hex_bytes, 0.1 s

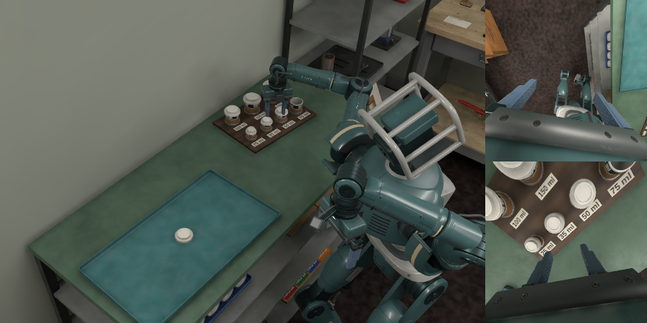R 159 1293 1705, 0 100 1, 97 0 22, 54. L 242 994 806, 0 100 0, -44 0 90, 110. Base. Camera 1422, 2 67 74, 100 -2 0

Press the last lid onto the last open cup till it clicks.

72C72D7FF800800800833800800800800800800000800800800
